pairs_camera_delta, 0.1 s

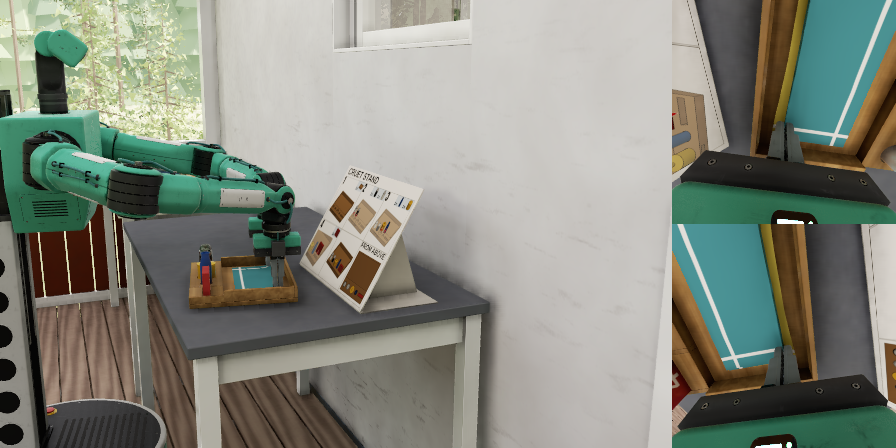R -141 143 1704, 1 98 22, 98 -5 17, 2. L -179 101 1909, 0 98 22, -98 4 -17, 2. Base. Camera 546, -1 -98 -22

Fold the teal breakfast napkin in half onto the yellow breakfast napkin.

R: position x=-1 y=+0 z=+1 rotation rx=-0.1 ry=+0.1 rz=+0.0 grip=+16 | L: position x=+0 y=+0 z=+0 rotation rx=+0.0 ry=+0.5 rz=+0.2 grip=+16 | base forward=+0 left=+0 turn_left=+0.0
